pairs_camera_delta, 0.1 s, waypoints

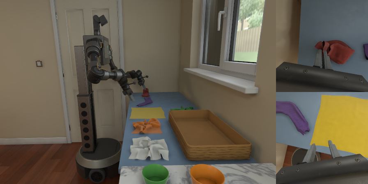R -49 70 1506, 42 83 36, 39 19 -90, 42. L 85 -41 2047, 41 81 41, -16 51 -85, 4. Base. Camera 1299, -2 -97 -22

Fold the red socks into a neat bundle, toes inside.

R: position x=+0 y=+0 z=+0 rotation rx=+0.2 ry=-0.4 rz=-0.2 | L: position x=-3 y=+8 z=-26 rotation rx=+6.8 ry=+4.3 rz=-0.5 grip=-4 | base forward=-1 left=+0 turn_left=+0.0
